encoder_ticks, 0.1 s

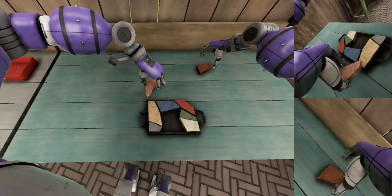R joints 99 33 -81 59 86 -46 -12, 683 -170 66, 2 1 -100, 83 56 2, 81, tips 16 -1 124, 23 94 125, 7 94 125, -10 41 66. L joints 108 48 -99 104 111 -50 -52, 440 76 77, 1 -2 -100, 11 99 -2, 37, tips 15 -18 124, 24 -68 125, 6 -72 125, -10 -42 56. Torso joints 431. Base. Head 15 60. Camera 151 18 476, 48 13 -86, 26 -97 0
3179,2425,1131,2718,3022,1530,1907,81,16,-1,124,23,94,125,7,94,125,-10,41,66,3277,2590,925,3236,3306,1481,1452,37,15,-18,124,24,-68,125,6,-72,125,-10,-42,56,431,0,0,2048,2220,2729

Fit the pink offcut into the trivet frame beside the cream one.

3178,2425,1132,2718,3023,1530,1907,81,16,-2,124,23,94,125,7,94,125,-10,41,66,3267,2508,934,3250,3336,1411,1350,23,16,-30,122,23,-62,124,7,-66,123,-10,-42,56,431,0,0,2048,2219,2727
